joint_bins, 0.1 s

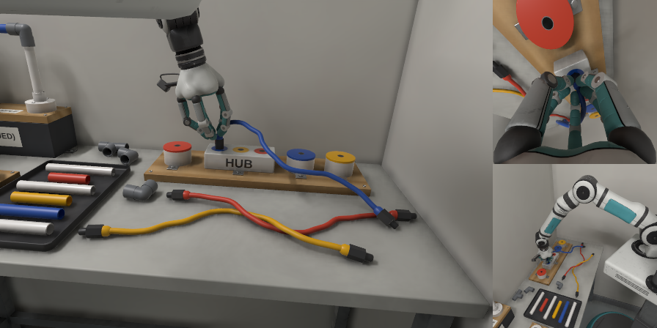R joints -26 59 88 149 -33 -76, 626 199 102, 19 -21 -96, 59 -76 29, 17, tips 0 -16 147, 15 -5 146, 10 13 146, -9 13 146, -15 -5 146. Torso joints 891. Base. Camera 42 -190 321, 82 42 -39, 47 -88 4

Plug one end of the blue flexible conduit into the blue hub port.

128 128 128 128 128 128 22 128 128 128 128 128 128 127 129 128 128 128 128 128 128 128 128 128 128 128
